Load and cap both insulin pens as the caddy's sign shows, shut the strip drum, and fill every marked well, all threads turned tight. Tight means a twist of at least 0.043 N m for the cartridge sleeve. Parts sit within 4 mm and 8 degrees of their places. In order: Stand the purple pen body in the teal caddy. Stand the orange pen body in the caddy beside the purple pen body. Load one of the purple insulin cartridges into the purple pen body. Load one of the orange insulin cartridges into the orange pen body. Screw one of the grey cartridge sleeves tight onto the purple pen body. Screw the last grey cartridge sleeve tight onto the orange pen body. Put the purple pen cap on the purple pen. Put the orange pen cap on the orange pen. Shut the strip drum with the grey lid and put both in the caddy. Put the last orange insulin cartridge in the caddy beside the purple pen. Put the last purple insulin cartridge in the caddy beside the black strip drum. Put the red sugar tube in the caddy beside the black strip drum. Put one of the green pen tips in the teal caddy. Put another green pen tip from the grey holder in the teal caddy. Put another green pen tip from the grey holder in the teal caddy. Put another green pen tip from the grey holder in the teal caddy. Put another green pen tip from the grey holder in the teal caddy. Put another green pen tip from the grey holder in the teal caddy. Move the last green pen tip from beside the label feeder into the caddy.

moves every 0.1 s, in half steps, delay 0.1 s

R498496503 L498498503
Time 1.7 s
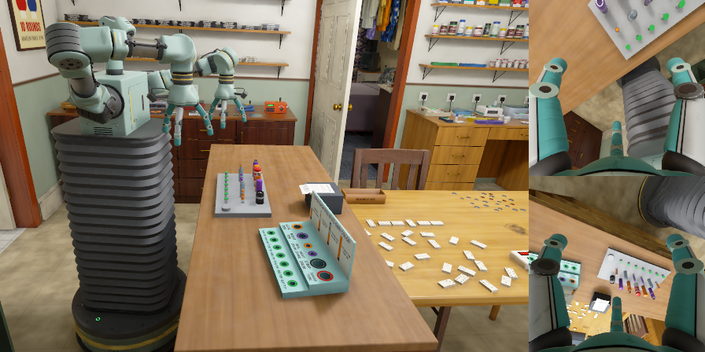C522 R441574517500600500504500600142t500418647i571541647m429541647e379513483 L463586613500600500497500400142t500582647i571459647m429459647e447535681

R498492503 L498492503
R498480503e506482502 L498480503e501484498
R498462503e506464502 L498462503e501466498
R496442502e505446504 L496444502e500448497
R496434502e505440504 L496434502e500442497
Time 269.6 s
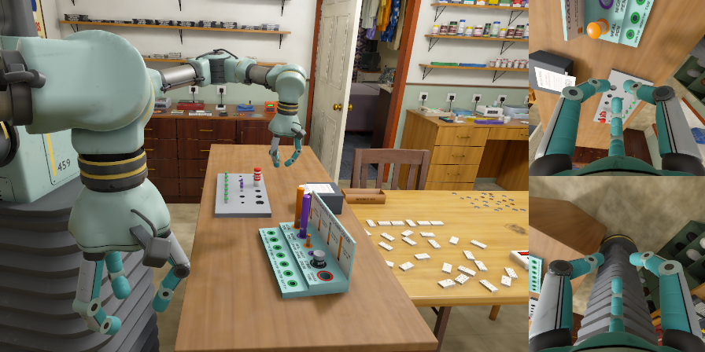C522 R464571331500600500401500485042t500471647i526515647m475515646e407509289 L513591510494600505449501414023t500520647i517490647m483490646e457529549

L455528579500454497500
L455530579500454497500
L455530579500456497500
L455530576500456497500
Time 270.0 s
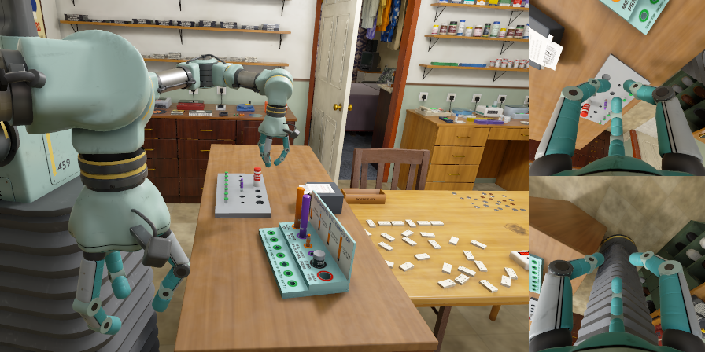C522 R464571331500600500401500485042t500471647i526515647m475515646e407509289 L506596524495600502475501403023t500520647i517490647m483490646e445534558

L456528578500456497500
L456530578500456497500
L455530579500454497500
L453530578500454497500
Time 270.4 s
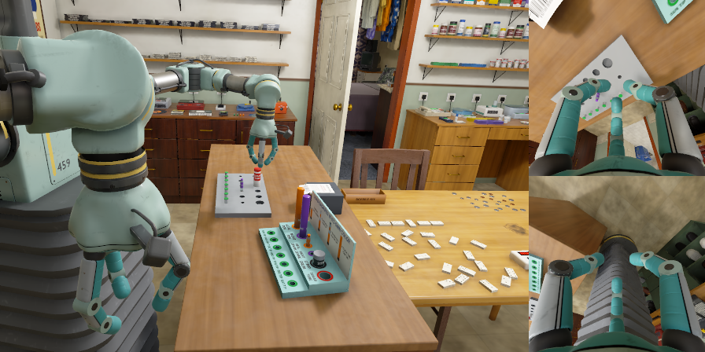C522 R464571331500600500401500485042t500471647i526515647m475515646e407509289 L498601537496600500501500400023t500520647i517490647m483490646e433538563

L453530578500454497500
L455530576500456497500
L456536575501456496500
L457542573502458497500
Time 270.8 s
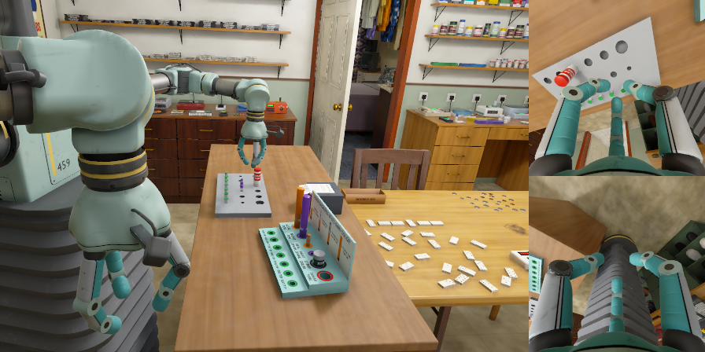C522 R464571331500600500401500485042t500471647i526515647m475515646e407509289 L491607551498600499528500404023t500520647i517490647m483490646e422541567

L461544566502462497500
L466540555501468498500
L475534541501476498500
L482528529501482498500
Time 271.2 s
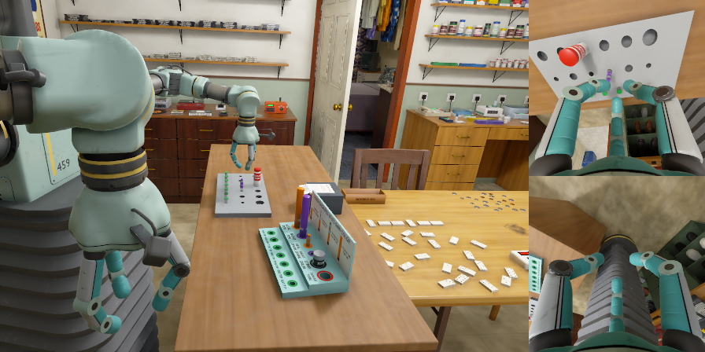C522 R464571331500600500401500485042t500471647i526515647m475515646e407509289 L485615562499600500549500413023t500520647i517490647m483490646e416543568

hold
L493506505
L497498500
hold
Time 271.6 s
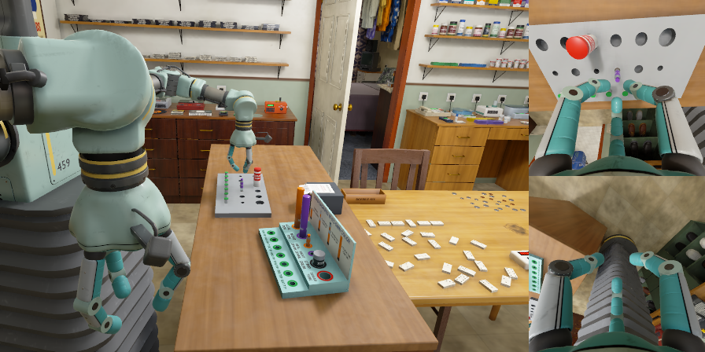C522 R464571331500600500401500485042t500471647i526515647m475515646e407509289 L483618565500600500554500416023t500520647i517490647m483490646e414543569

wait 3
L498496496
L499496494
hold
hold
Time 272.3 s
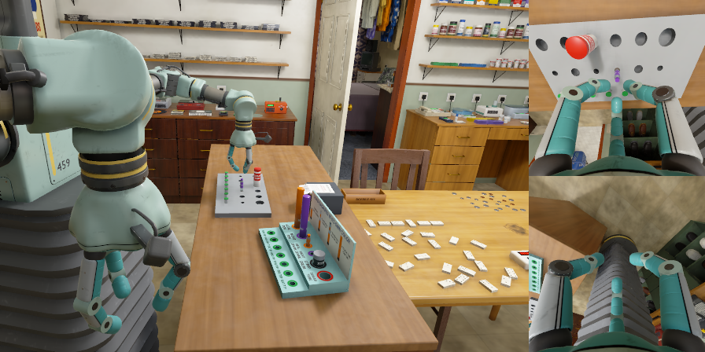C522 R464571331500600500401500485042t500471647i526515647m475515646e407509289 L483618565500600500554500416023t500520647i517490647m483490646e415543568

hold
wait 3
L494506498
L494516498498500499500
L493530499
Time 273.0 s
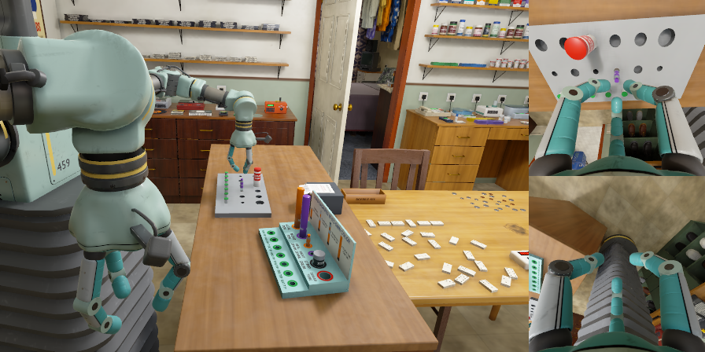C522 R464571331500600500401500485042t500471647i526515647m475515646e407509289 L483620565500600500554500416023t500520647i517490647m483490646e415543568

L496540499
L496546499
L497548498t500495500i496502500m503502501
L497540498t500494500i495503500
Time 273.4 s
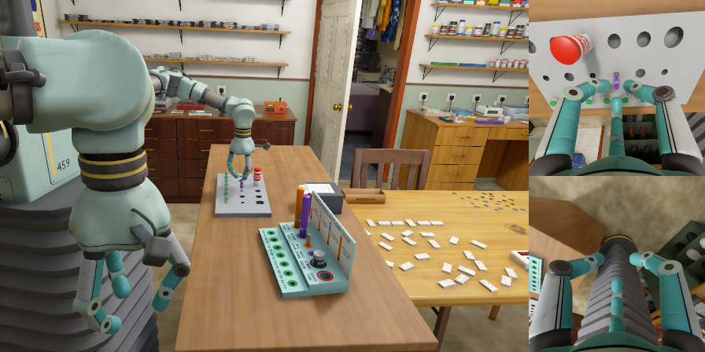C522 R464571331500600500401500485042t500471647i526515647m475515646e407509289 L483627565500600499554499416022t500519647i517491647m484490647e416543568

L498530499t500494500m504503500
L498516499t500494500i495503500m505503500
Lt500498499i498501499m503502499
Lt500495498i493504497m507504497
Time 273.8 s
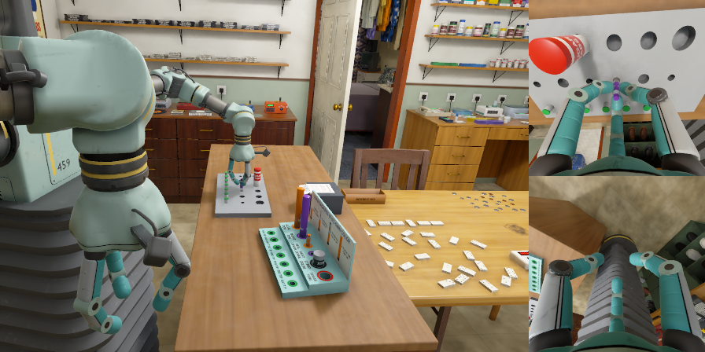C522 R464571331500600500401500485042t500471647i526515647m475515646e407509289 L483632565500600499554499416010t500512647i512494647m488493647e418544568

Lt500492496i490506494m510506494
Lt500491496i488506494m511506494
hold
hold
